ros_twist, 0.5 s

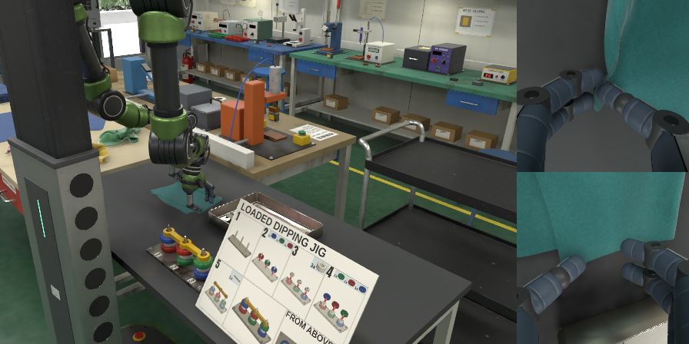R 376 -14 26, 40 0 -91, 91 1 40, 30, tips 0 -24 146, 12 23 147, -12 23 147. L 459 208 28, 16 1 -99, -99 -5 -16, 0, tips 0 4 144, 12 -8 147, -12 -13 145. Base. Camera -624 -1131 814, 69 60 -41, 66 -75 2

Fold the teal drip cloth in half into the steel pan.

right_twist: {linear: {x: -0.018, y: 0.007, z: 0.001}, angular: {x: 0.00, y: 0.00, z: 0.00}}
right_gripper: {position: 0.034}
right_thumb: {thumb_x: 0.000, thumb_y: 0.000, thumb_z: 0.000}
right_index: {index_x: 0.000, index_y: 0.000, index_z: 0.000}
right_middle: {middle_x: 0.000, middle_y: 0.000, middle_z: 0.000}
left_twist: {linear: {x: 0.000, y: 0.000, z: 0.000}, angular: {x: 0.00, y: 0.00, z: 0.00}}
left_gripper: {position: 0.000}
left_thumb: {thumb_x: 0.000, thumb_y: 0.000, thumb_z: 0.000}
left_index: {index_x: 0.000, index_y: 0.000, index_z: 0.000}
left_middle: {middle_x: 0.000, middle_y: 0.000, middle_z: 0.000}
cmd_vel: {linear: {x: 0.000, y: 0.000}, angular: {z: 0.000}}
